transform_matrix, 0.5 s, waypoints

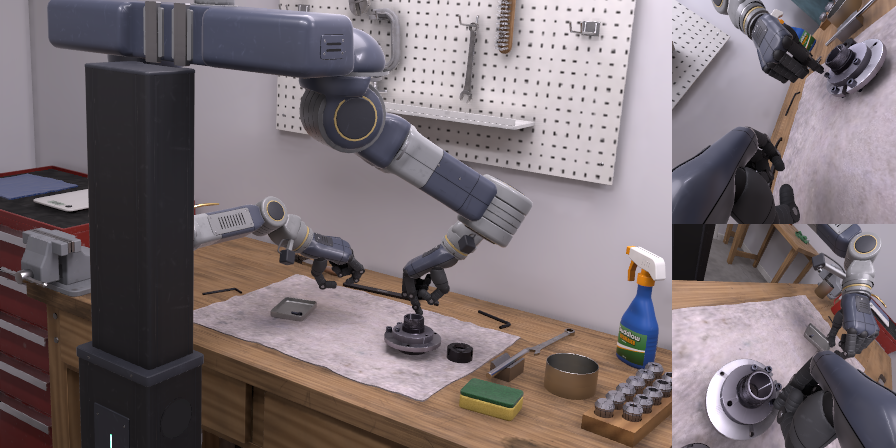R 487 -130 73, 0 -1 -100, -41 91 -1, 0, tips 21 44 80, 17 48 124, 6 44 74, -10 40 66, -22 39 60. L 495 70 72, 42 1 -91, -61 74 -27, 8, tips 17 -30 106, 18 -64 108, 7 -43 74, -10 -40 66, -21 -39 60. Base. Camera -932 -956 677, 78 57 -26, 60 -80 4
right matrix: -0.911 -0.413 0.005 0.487 -0.413 0.911 -0.005 -0.130 -0.002 -0.007 -1.000 0.073; gripper: 0.000; thumb: 0.021 0.044 0.080; index: 0.017 0.048 0.124; middle: 0.006 0.044 0.074; ring: -0.010 0.040 0.066; little: -0.022 0.039 0.060
left matrix: -0.674 -0.611 0.416 0.495 -0.668 0.744 0.011 0.070 -0.316 -0.271 -0.909 0.072; gripper: 0.008; thumb: 0.017 -0.030 0.106; index: 0.018 -0.064 0.108; middle: 0.007 -0.043 0.074; ring: -0.010 -0.040 0.066; little: -0.021 -0.039 0.060
base: 0.000 0.000 0.000

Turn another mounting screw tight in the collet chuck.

right matrix: -0.622 -0.783 0.004 0.491 -0.783 0.622 0.001 -0.124 -0.004 -0.002 -1.000 0.075; index: 0.017 0.048 0.125
left matrix: -0.674 -0.610 0.416 0.495 -0.668 0.744 0.010 0.071 -0.316 -0.271 -0.909 0.072; gripper: 0.009; index: 0.018 -0.063 0.108
